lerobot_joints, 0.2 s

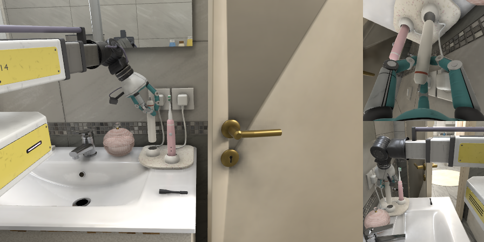R joints -76 57 57 -30 -74 -10, 313 575 180, 53 15 -84, -4 99 15, 16, tips 0 -19 146, 16 11 145, -8 5 142. Torso joints 766. Camera 475 -364 432, -6 95 -30, 100 6 -3
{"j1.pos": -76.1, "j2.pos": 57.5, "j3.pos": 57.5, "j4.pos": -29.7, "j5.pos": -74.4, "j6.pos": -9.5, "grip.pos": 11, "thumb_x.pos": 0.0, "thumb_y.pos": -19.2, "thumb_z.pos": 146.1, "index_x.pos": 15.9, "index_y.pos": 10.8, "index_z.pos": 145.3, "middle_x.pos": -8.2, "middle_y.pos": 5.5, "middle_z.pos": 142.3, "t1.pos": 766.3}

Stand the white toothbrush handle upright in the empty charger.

{"j1.pos": -76.1, "j2.pos": 57.6, "j3.pos": 57.6, "j4.pos": -29.7, "j5.pos": -74.4, "j6.pos": -9.5, "grip.pos": 1, "thumb_x.pos": 1.0, "thumb_y.pos": -8.9, "thumb_z.pos": 141.8, "index_x.pos": 6.0, "index_y.pos": -2.2, "index_z.pos": 138.5, "middle_x.pos": -8.2, "middle_y.pos": 6.5, "middle_z.pos": 142.3, "t1.pos": 749.5}
